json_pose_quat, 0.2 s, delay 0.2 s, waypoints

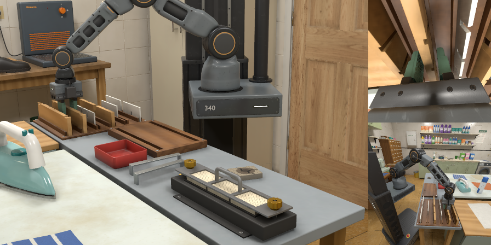R 127 -531 45, 0 0 -100, -54 84 0, 28. Base. Camera 1791 -193 460, -96 3 -27, 4 100 -2
{"arm": {"position": [0.127, -0.531, 0.045], "rotation": [0.001, 0.281, -0.960, -0.002], "gripper": 0.028}, "base": [0.000, 0.000, 0.000]}

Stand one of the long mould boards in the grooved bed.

{"arm": {"position": [0.127, -0.531, 0.044], "rotation": [0.003, 0.278, -0.961, -0.001], "gripper": 0.000}, "base": [0.001, 0.000, 0.001]}
